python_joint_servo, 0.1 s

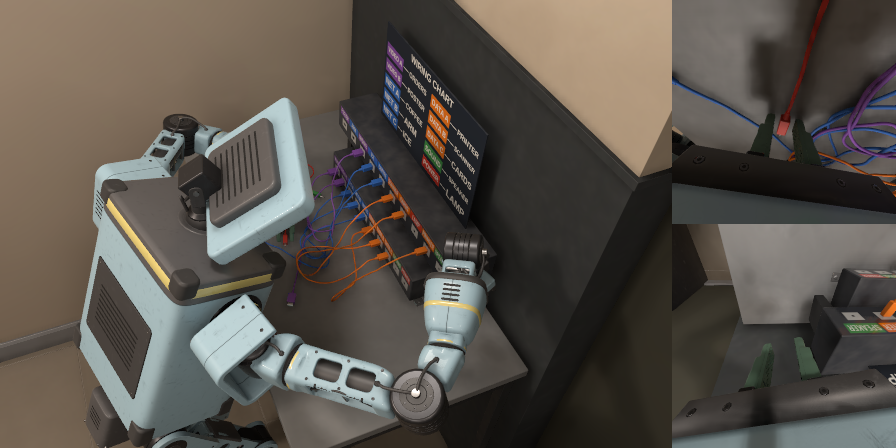R joints 132 66 -90 103 89 -88 38, 534 -384 234, 35 0 -94, 1 100 1, 30. L joints 96 51 -84 116 94 -78 -62, 398 169 15, -19 -28 -94, 82 -57 0, 26. Torso joints 427. Base. Camera -240 -874 1388, 42 53 -74, 79 -61 1
right.servo_j([2.308, 1.160, -1.577, 1.804, 1.546, -1.529, 0.660])
right.gripper.move(0.030)
left.servo_j([1.673, 0.888, -1.461, 2.017, 1.633, -1.363, -1.090])
left.gripper.move(0.026)
torso.move(0.427)
base.move(0.000, 0.000, 0.000)

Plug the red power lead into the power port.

right.servo_j([2.308, 1.159, -1.576, 1.802, 1.546, -1.529, 0.660])
left.servo_j([1.671, 0.888, -1.463, 2.016, 1.630, -1.360, -1.091])
left.gripper.move(0.000)
